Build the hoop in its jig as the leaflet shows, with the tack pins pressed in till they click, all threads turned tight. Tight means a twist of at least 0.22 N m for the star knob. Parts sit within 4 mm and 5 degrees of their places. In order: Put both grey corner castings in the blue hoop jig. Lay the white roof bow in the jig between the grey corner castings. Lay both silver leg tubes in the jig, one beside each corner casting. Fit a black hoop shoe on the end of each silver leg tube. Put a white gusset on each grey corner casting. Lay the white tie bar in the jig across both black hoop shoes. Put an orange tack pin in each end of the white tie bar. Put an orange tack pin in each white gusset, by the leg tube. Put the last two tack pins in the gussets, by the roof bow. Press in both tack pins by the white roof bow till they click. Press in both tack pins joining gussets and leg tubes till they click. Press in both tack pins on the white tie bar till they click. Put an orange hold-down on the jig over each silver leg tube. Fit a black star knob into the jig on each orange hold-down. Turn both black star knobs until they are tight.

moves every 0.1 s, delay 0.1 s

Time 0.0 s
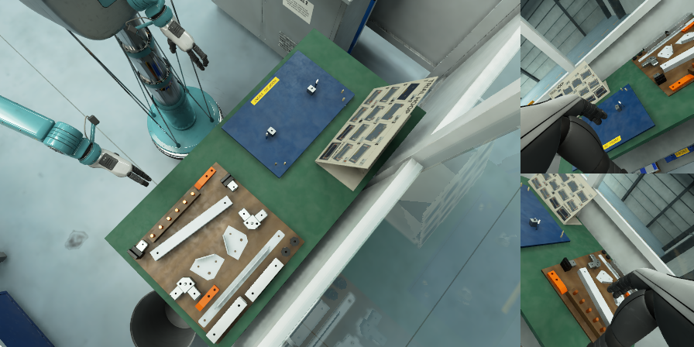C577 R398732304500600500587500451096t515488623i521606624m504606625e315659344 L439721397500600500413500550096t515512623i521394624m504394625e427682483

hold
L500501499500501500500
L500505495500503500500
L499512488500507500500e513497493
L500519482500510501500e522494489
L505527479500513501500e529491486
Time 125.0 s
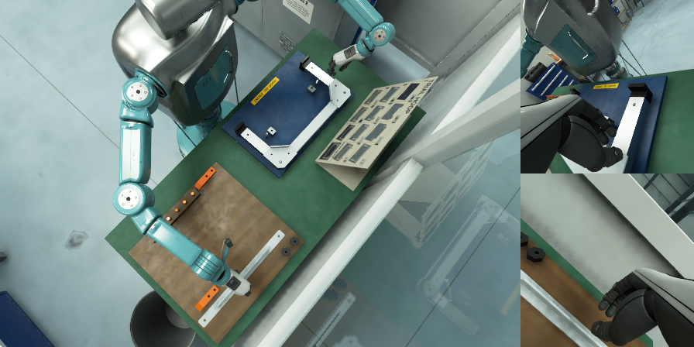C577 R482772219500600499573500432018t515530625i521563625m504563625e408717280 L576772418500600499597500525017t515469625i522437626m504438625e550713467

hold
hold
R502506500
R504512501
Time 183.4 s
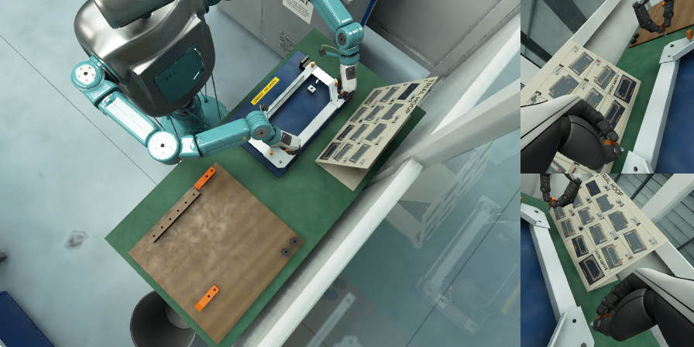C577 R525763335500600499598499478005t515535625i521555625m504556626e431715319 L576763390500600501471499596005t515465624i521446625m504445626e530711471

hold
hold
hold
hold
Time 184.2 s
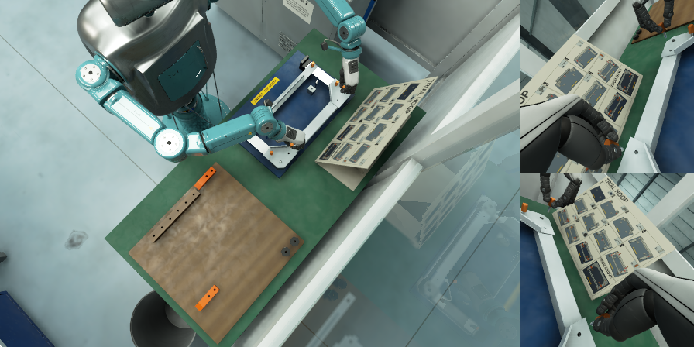C577 R527763338501600500598499480005t515535625i521554625m504556626e434715320 L578763394500600501469499595005t515465624i521446625m504445626e530711474

R497519495 L498519495
R499523498500500500500 L499523498
R500521500 L500520500
R500514500 L500514500
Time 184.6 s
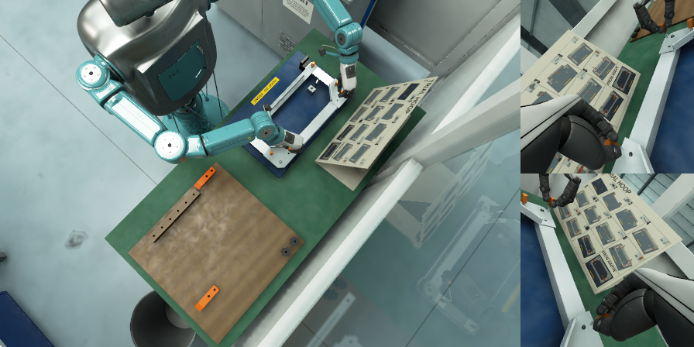C577 R526770336500600500598500479005t515535625i521554625m504556626e433719320 L577770392500600500469500595005t515465624i521446625m504445626e530714473

R500507500
hold
R500500500 L500500500
hold
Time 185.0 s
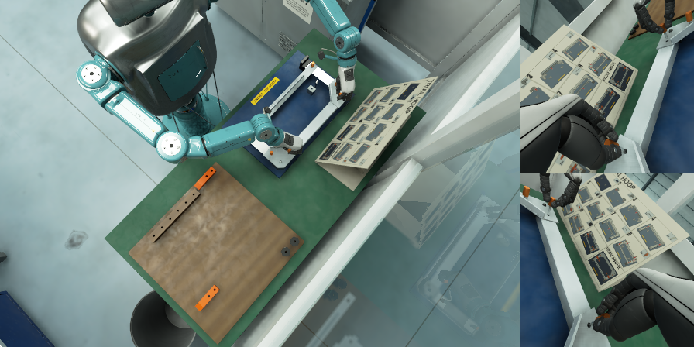C577 R527774336500600500598500479005t515535625i521554625m504556626e433721320 L577774392500600500469500595005t515465624i521446625m504445626e530715473

hold
hold
hold
R499499499 L499499499t499494498
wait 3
R500504501 L501503500
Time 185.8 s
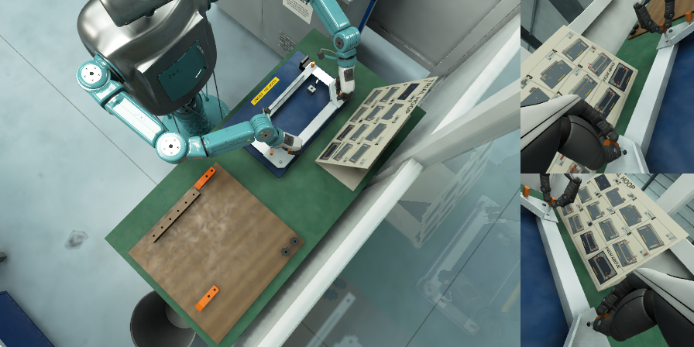C577 R526774336500600500598500479005t515535625i521554625m504556626e432721320 L577774392500600500469500595005t515465624i521446625m504445626e530715473

R501507501500500501500 L501507501
R501510501 L501510501
R500510500 L501511501
R499510500 L500510500
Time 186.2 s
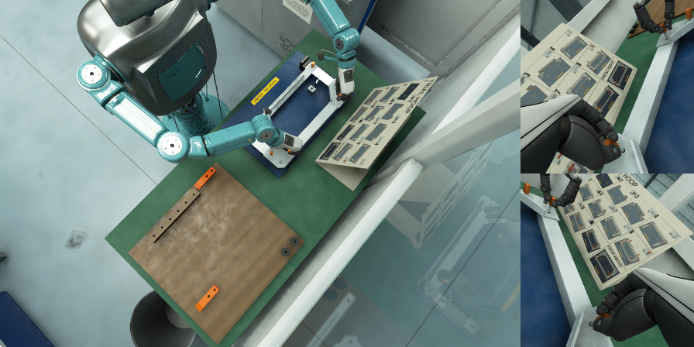C577 R527776336499600500598501479005t515535625i521554625m504556626e433722321 L577776392500600500469500595005t515465624i521446625m504445626e530716472

R500508500 L500507500
L500506501
Rm501495498
Rt499507498i500498500
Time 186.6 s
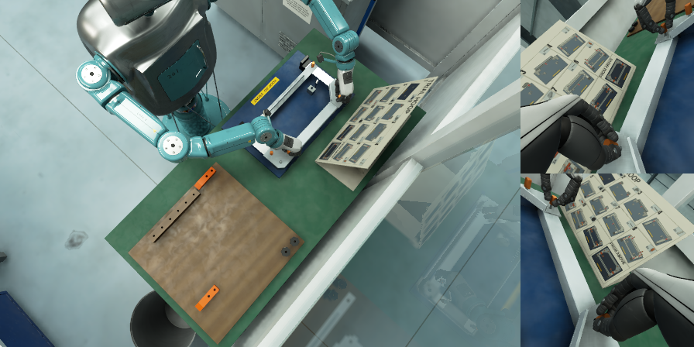C577 R526779336500600500598500479005t515535625i521554625m504555626e433724321 L577779392500600500469500595005t515465624i521446625m504445626e530718472

Ri500498499
Rt499506498m500496498 Lt500496499
Rt500502499i500500499m500499499 Lt500499500i500501500m500501500
Rt500499500i500501500m500501500 Lt500501500i500499500m500499500
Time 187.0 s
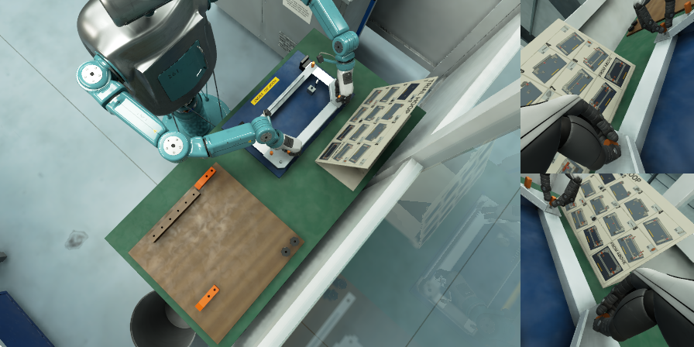C577 R526779336499600500598501479005t515535625i521554625m504555626e433724321 L577779392500600500469500595005t515465624i521446625m504445626e530718472

Rt500499500i500502500m500501500 Lt500501500i500498500m500498500
Rt500498500i500503500m500502500 Lt500502500i500498500m500498500
Rt500497500i500503500m500502500 Lt500502500i500497500m500497500
Rt500494500i500506501m500507500 Lt500506500i500492500m500493500
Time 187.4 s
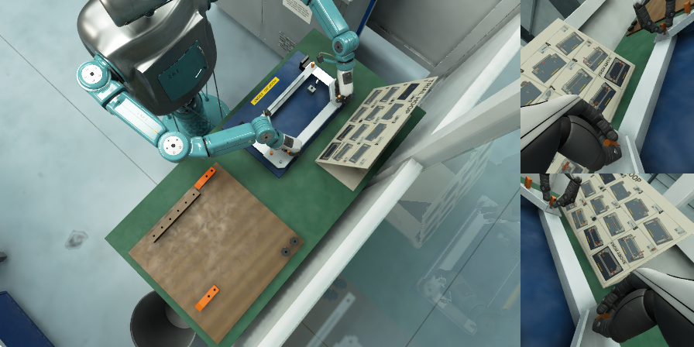C577 R526779336499600500598501479008t515533625i521556625m504557626e433724321 L577779392500600500469500595008t515467624i521444625m504443626e530718472

Rt500494500i500508501m500509500 Li500491500m500492499
Rt500496499i500507500m500507499 Lt500503500
Rt500499500
Ri500502500
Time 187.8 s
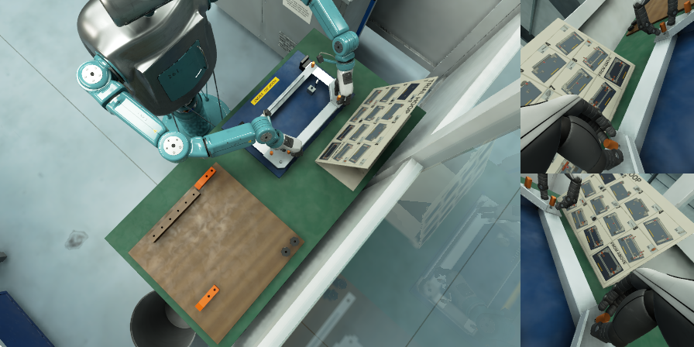C577 R526779336499600500598501479022t515527625i521564625m504565626e433724321 L577780392500600500469500595022t514472624i521436625m504435625e530718472

hold
Rt500498500i500503500m500502500 L500499500t501503500i500497500m500497500
R500495500t500492500i500508500m500508500 L500494500t501508500i500491500m500492500
R500489500500501499500t500487500i500513500m500513500 L500488500t500514500i500486500m500487500
R499481499499502497500t500486500i500514500m500514500 L500481500498499500500t500515500i500486500m500486500
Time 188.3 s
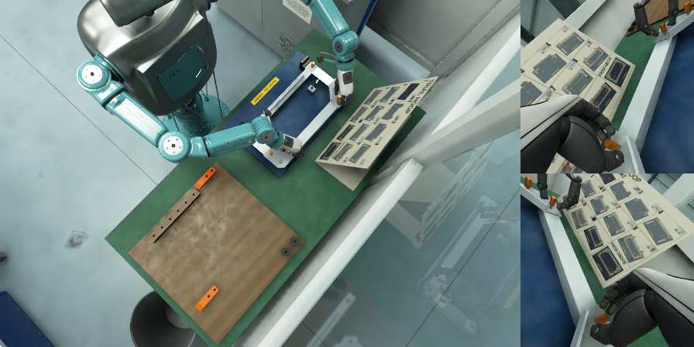C577 R526779336499600500598501479029t515525625i521569625m504569625e433724321 L577779392500600500469500595029t515475624i521431625m504431625e530717472

R498478499499503495500e494489490 L500478500496498499500t500510500
R498484499498505492500i500505500 L500484501493496498500
R498493499497506490500 L501493502491495497500
R498498499497506490500 L501499503490494496500
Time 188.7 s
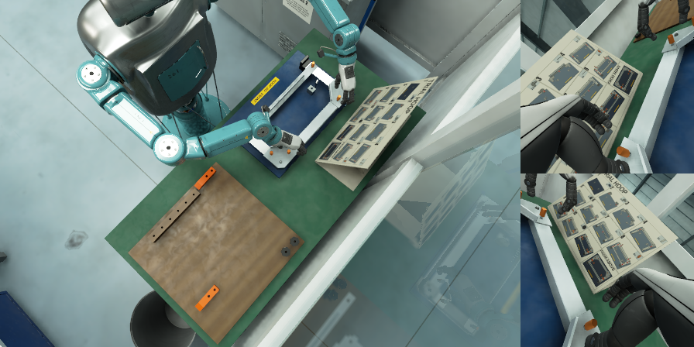C577 R526771336507600498596493475055t515512625i521582625m504583625e430720318 L577771392502600494466506594056t515488624i522418625m504417625e530715476

R498500499497506490500 L501500502489493495500
R498501500497506490500 L500501502490493495500e495498516
R499501500497505492500 L500501502491495496500
R499501499498504494500 L500500502493496497500
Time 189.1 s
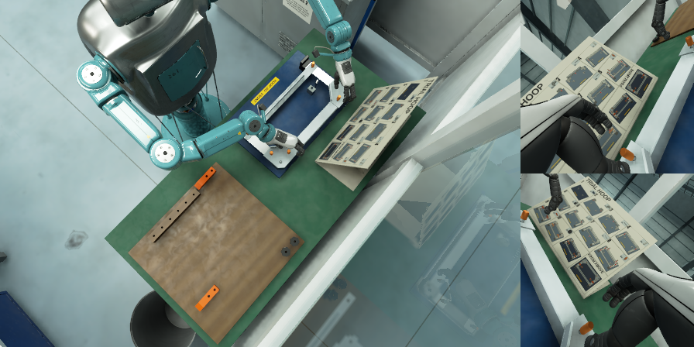C577 R526770335523597492591475466056t515511625i521583625m504583625e427725315 L578770392511597479458524587057t515489624i522418625m504417625e527715485

R499501500499502497500 L500501501496498498500
R500500500499501499500 L500500500498499499500
hold
hold
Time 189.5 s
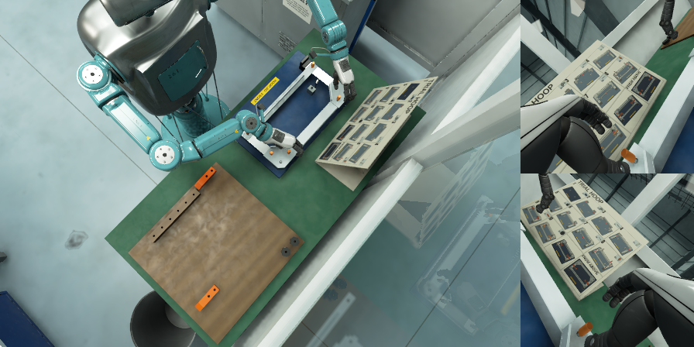C577 R526770335527596489589471464056t515511625i521583625m504583625e426726315 L578770392514595474456530585057t515489624i522418625m504417625e526715486

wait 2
Li500499500
Lt516492501i500489499m500496501
Lt541472494i502469494m500481502
Lt553449479i504452482m500456496
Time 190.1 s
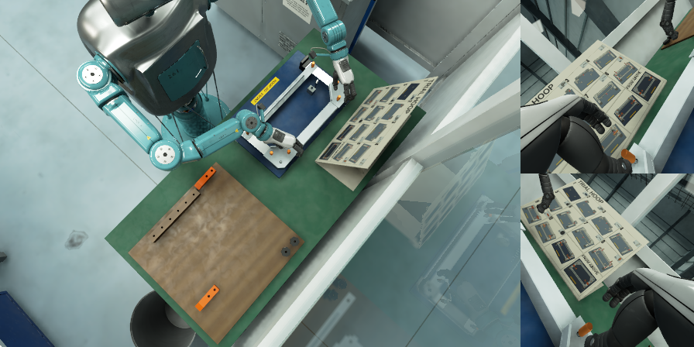C577 R526770335527596489589471464056t515511625i521583625m504583625e426726315 L578770392514595474456530585058t524485625i522411625m504415626e526715486

Lt538432461i505454474m501442481
Lt498430454i503471479m501452476
Lt484453468
Lt489481487i500495495m500494494
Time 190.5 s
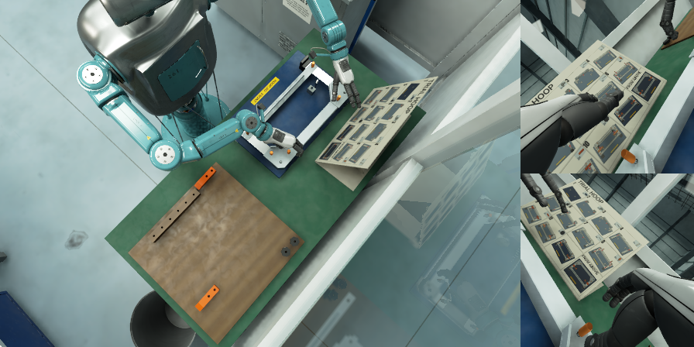C577 R526770335527596489589471464056t515511625i521583625m504583625e426726315 L578770392514595474456530585037t568409583i526360600m504353608e526715486

Lt497500501i497509509m500509507
Lt498515510i491538526m499547521
Lt489528513i490571529m500590502
Lt476539507i495580515m502590468
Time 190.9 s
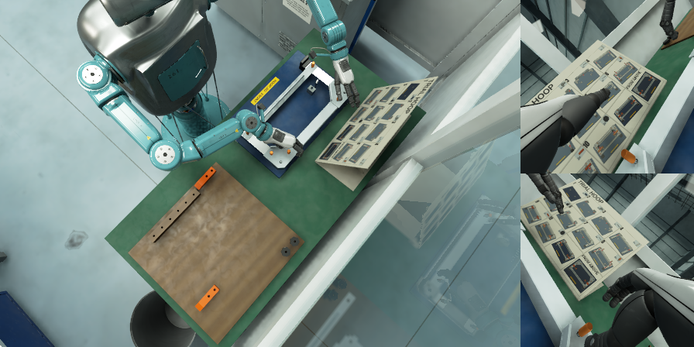C577 R526770335527596489589471464056t515511625i521583625m504583625e426726315 L578770392514595474456530585012t557407584i520380617m504380622e526715486

Lt469542496i499554502m503557453
Lt475532493i501524497
Lt485519496i500505499
Lt494504497i500503499m500501494
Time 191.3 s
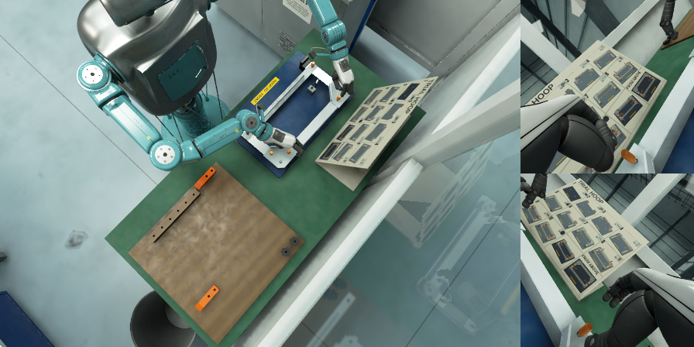C577 R526770335527596489589471464056t515511625i521583625m504583625e426726315 L578770392514595474456530585000t526451583i517446626m506456579e526715486

Ri500501500 Lt497502498i500505499
Rt516507501i500510499m500504501
Rt543530493i502528494m500518502 Lt499502499i500503499
Rt554553477i504549481m500542497
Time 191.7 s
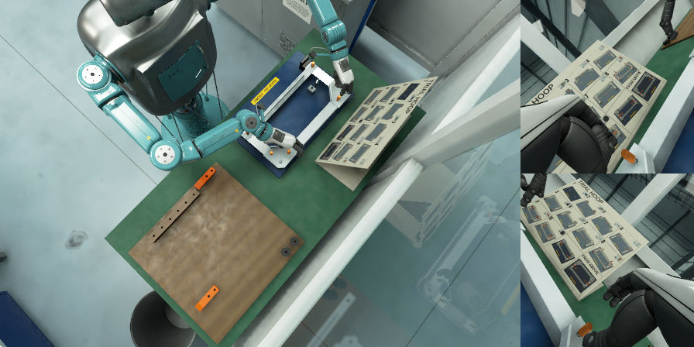C577 R526770335527596489589471464058t524514626i521589625m504585626e426726315 L578770392514595474456530585000t521455581i517451625m506457575e526715486

Rt537569460i505547475m500555484 Li500501500
Rt500567455i503527483m500546479 Li500501500
Rt486544469i501510491
Rt487519487i500504495m501510491
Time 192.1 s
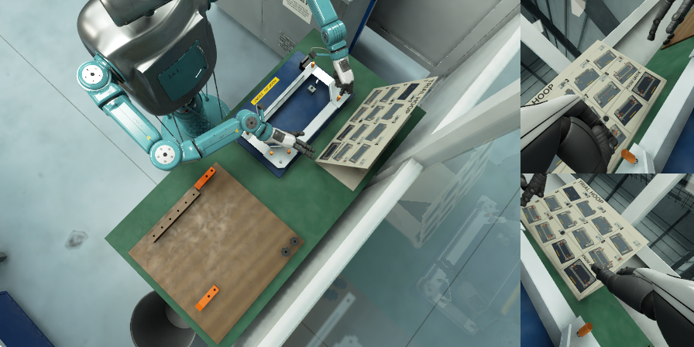C577 R526770335527596489589471464035t569591583i526639602m504644611e426726315 L578770392514595474456530585000t521456581i517452625m506457575e526715486

Rt494502500i497493507m500499501
Rt496487509i491463524m499462518
Rt489473513i491429527m500413507
Rt478461508i495421515m502406470 Li500499500
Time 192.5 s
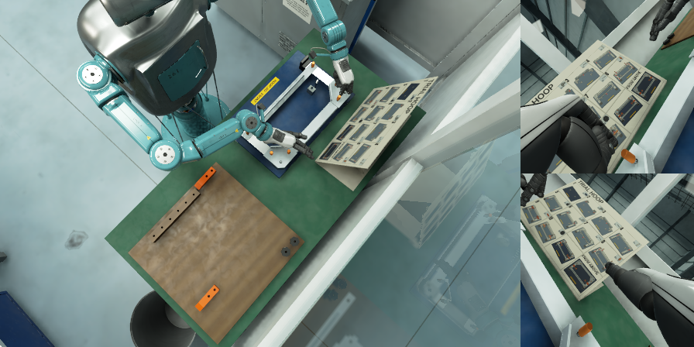C577 R526770335527596489589471464013t556595583i520619618m503626621e426726315 L578770392514595474456530585000t521456580i517453624m506457575e526715486

Rt468456498i499447502m503437453
Rt476468493i501476497 Li500499500
Rt485482494
Rt493494496i500497499m500499494 Li500498501
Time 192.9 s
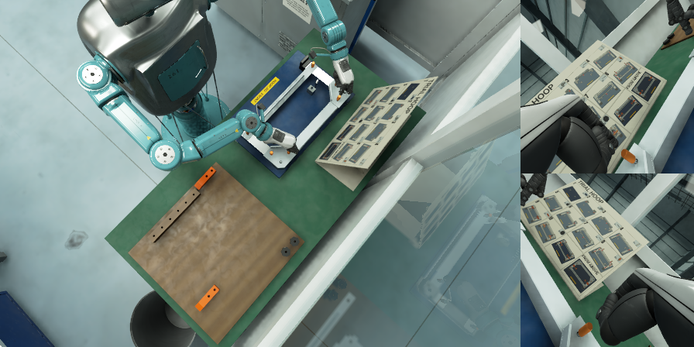C577 R526770335527596489589471464000t526548584i517554626m506544579e426726315 L578770392514595474456530585000t521456580i518454624m506457575e526715486

Ri500497499m500500496 Li500498501
R500503500t498498498i500496499m500500497 L500503500
R500506500 L500506500
R500505500t499499499 L500505500
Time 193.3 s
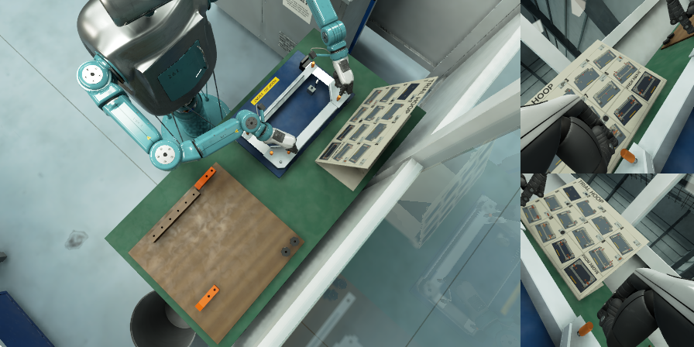C577 R526771335527596489589471464000t521545581i517550625m506544575e426726315 L578771392514595474456530585000t521456580i518453624m506457575e526716486

R500502500
hold
hold
R498503501500500499500 L501504501
R497506502 L501507503
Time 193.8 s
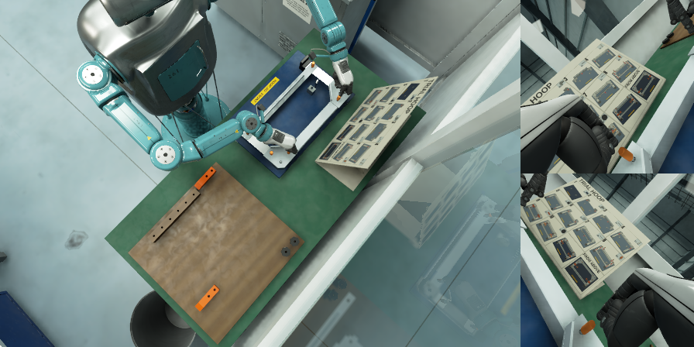C577 R526772335527596489589471464000t521544580i517548625m506544575e426727315 L578772392514595474456530585000t521456580i518452625m506457575e526716486

R498509501 L501509502
R500509500 L501508501
R501507499 L499506499
R502504498 L498504498
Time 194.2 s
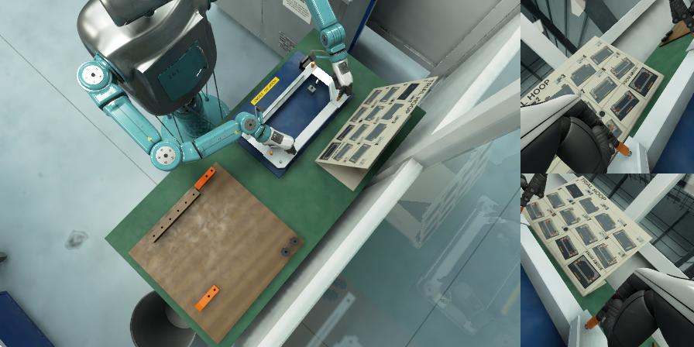C577 R525775336528595489588470464000t521544580i517549625m506544575e425729315 L579775393514595473456530584000t521456580i518452625m506457575e526717486

R502506498 L499506499i499500500
R500508499i500499500 L500508500
R499508499i500498499 L500508501
R498508499 L500508501
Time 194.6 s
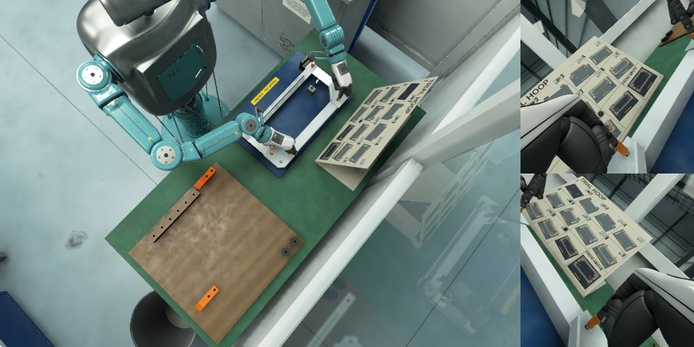C577 R526776335528595489588469464000t521544580i517550625m506544575e425730316 L578776393514595473456531584000t521456580i517451625m506457575e526718485

R498508499 L500508502
R498508499i500501500 L499508502i500501500
R498509499i500501500 L499508503i500502499
Re500500500
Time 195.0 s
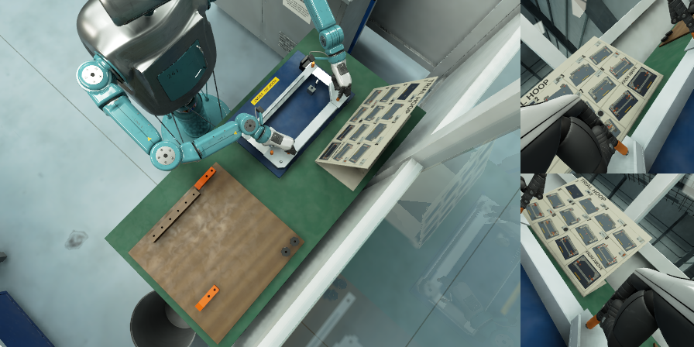C577 R525776335529595489588469464000t521544580i517547624m506544575e425730316 L578776393515595473456531584000t521456580i517450625m506457575e526718486

R499511499 L500510501
R500512498 L501511500i501506498
hold
Ri500501501 L500510501
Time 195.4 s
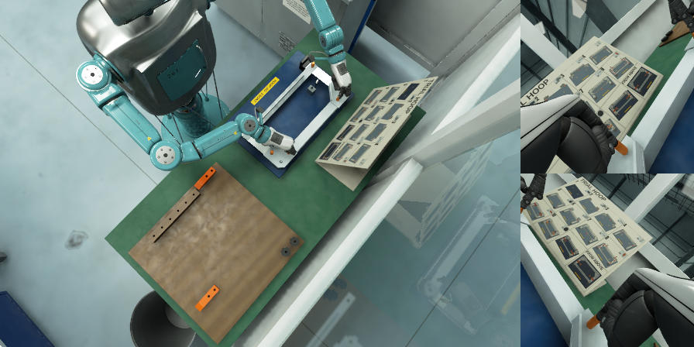C577 R525777335529595489588469464000t521544580i517547624m506544575e425730316 L578777393515595472456531584000t521456580i517451625m506457575e526718485

R499507499
hold
R499506499
R500501499i500499500 L500500501
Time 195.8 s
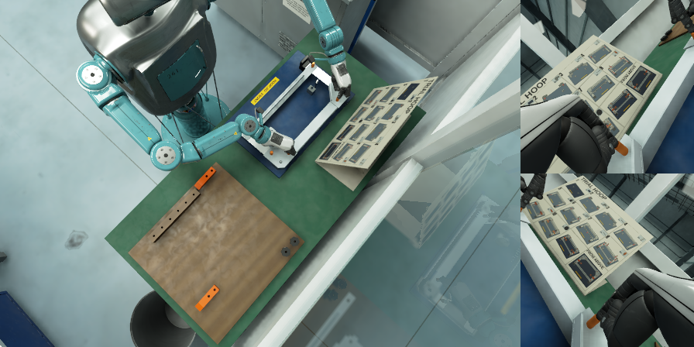C577 R525777335529595489588469464000t521544580i517550625m506544575e425730316 L578778393514595473456531584000t521456580i517452624m506457575e526718485

R498494499i499499500 L499493503
R492486499i500498499 L499487509
R483482499 L499482517i500501500
R472488498e481493482 L498487528i499497501
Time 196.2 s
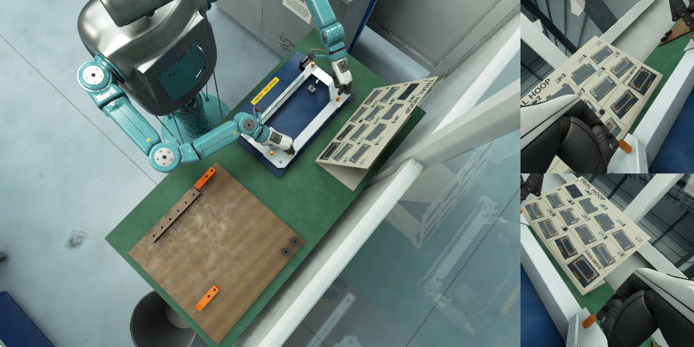C577 R523774335528595489588470464000t521544580i517548624m506544575e424729314 L578774396514595474456530584000t521456580i518455623m506457575e526717487

R465496497i500499500e475496480 L499496535
R470500498i500498500 L499501529
R481502499i500499500 L499500519
R491502499i500501500 L500501509
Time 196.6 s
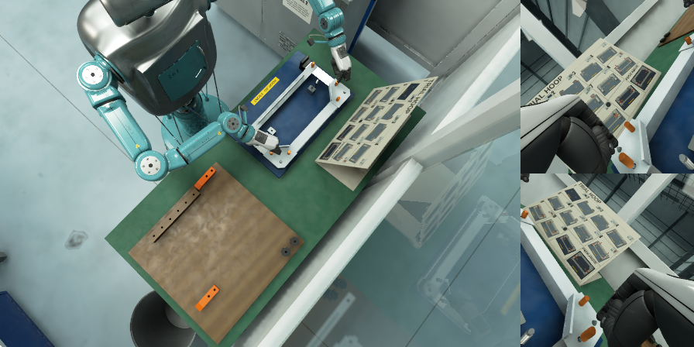C577 R510771334528595489588470464000t521544580i517547624m506544575e415727307 L577772408514595474456530585000t521456580i517454624m506457575e521714497

R497502500
hold
Ri500502501 L500500500
Ri500502501
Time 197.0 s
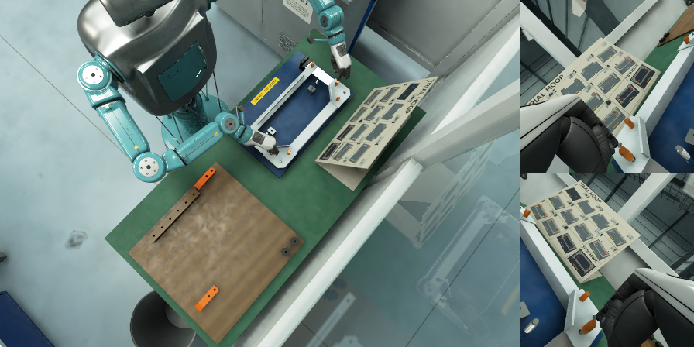C577 R509772334528595489588470464000t521544580i518546624m506544575e414728306 L577772409514595474456530585000t521456580i517454624m506457575e520714498

R500504499 L500504501
R500508498 L500508502501499501500
R499510498 L500509501
R500508499 L500508500500500500500
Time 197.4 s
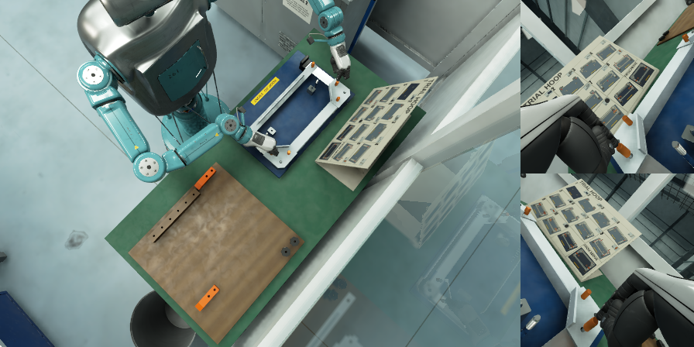C577 R509774334527596489588470464000t521544580i518548625m506544575e413729306 L577774410513596475455529584000t521456580i517454624m506457575e520714498

R501505501 L500506499
R501504503i499500500 L500504498
R501505502500500501500 L500506499
R500507500 L500508501i500498501
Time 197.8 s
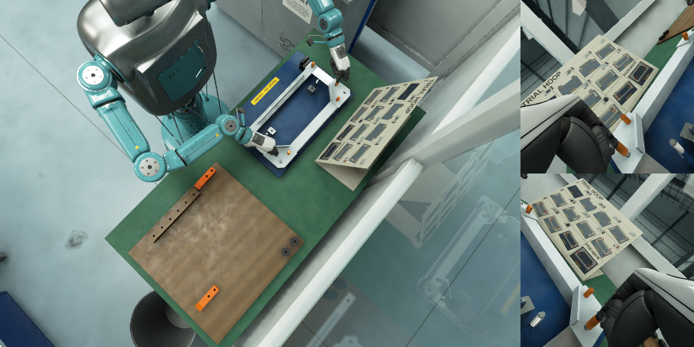C577 R509776334528595489588470464000t521544580i517548625m506544575e413730307 L577775409514595474455530584000t521456580i517454624m506457575e521715498

R499508500 L500509502i500497501
R499508500 L500509502
R499507500 L500510502
R499507500 L500510502
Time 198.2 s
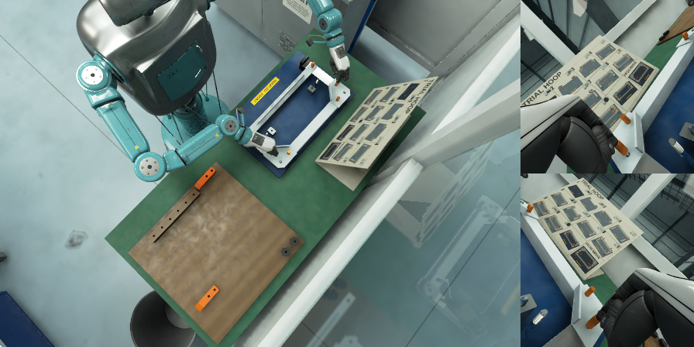C577 R509776334528595489588470464000t521544580i517548625m506544575e413731307 L577776409514595473455531584000t521456580i517451625m506457575e521715498

R499508500 L499511503i499501500
R499508500
R499510500 L500513502
R500511500 L501514501i500502499
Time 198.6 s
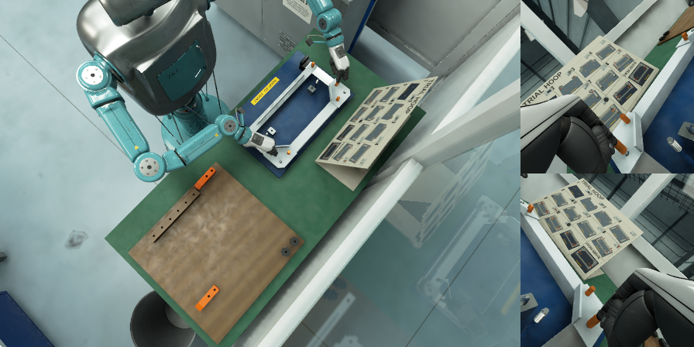C577 R508777334528595489588470464000t521544580i517549625m506544575e413731307 L577776410514595472455531584000t521456580i517450625m506457575e520715498

R501511499i500498499
Ri500497499
Li499499500
R500506500i500498499
Ri501496499
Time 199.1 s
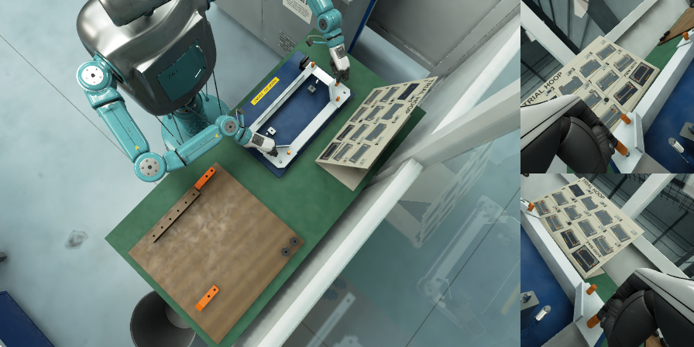C577 R509778334528595489588470464000t521544580i517550625m506544575e413732307 L577776409515595472455531584000t521456580i517452624m506457575e521715498

L499513503
L498512503
Ri500495498 L498513503i499498501
hold
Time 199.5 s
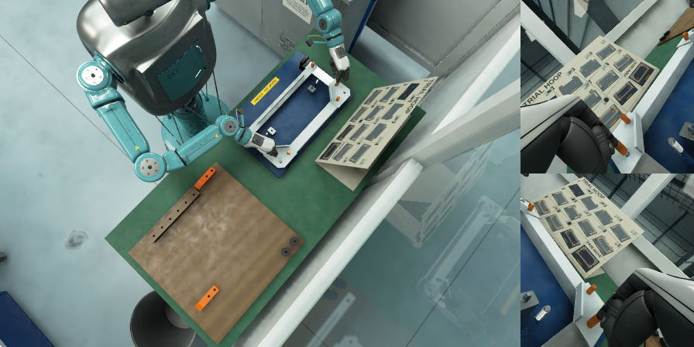C577 R509778334528595489588470464000t521544580i517549625m506544575e413732307 L577776409515595472455531584000t521456580i517452624m506457575e521715498

L499513503
Ri501495498 L499513503i500501500
L499513503i500502499
Ri501494498 L499513503i500503499
